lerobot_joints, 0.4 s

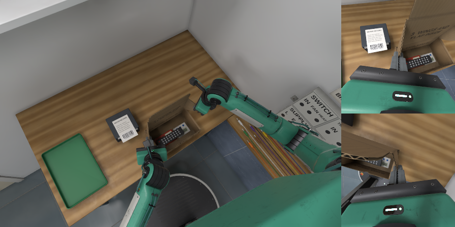R joints 13 32 -32 116 32 -94 4, 479 -199 1020, 20 11 -97, 60 -80 4, 2. L joints -8 19 -45 120 -23 -61 38, 429 51 998, 74 -18 -65, -27 -96 -4, 2. Torso joints 905. Camera 241 116 1839, 29 -22 -93, -42 -90 8
{"right_j1.pos": 12.8, "right_j2.pos": 31.9, "right_j3.pos": -32.3, "right_j4.pos": 116.5, "right_j5.pos": 32.3, "right_j6.pos": -94.3, "right_j7.pos": 4.2, "right_grip.pos": 2, "left_j1.pos": -7.6, "left_j2.pos": 18.7, "left_j3.pos": -45.3, "left_j4.pos": 119.8, "left_j5.pos": -22.8, "left_j6.pos": -61.3, "left_j7.pos": 37.9, "left_grip.pos": 2, "t1.pos": 904.9}

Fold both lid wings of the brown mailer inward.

{"right_j1.pos": 14.8, "right_j2.pos": 22.1, "right_j3.pos": -27.5, "right_j4.pos": 108.1, "right_j5.pos": 21.5, "right_j6.pos": -92.9, "right_j7.pos": 22.1, "right_grip.pos": 0, "left_j1.pos": -3.8, "left_j2.pos": -2.9, "left_j3.pos": -40.9, "left_j4.pos": 101.9, "left_j5.pos": -47.3, "left_j6.pos": -67.1, "left_j7.pos": 56.1, "left_grip.pos": 0, "t1.pos": 904.8}
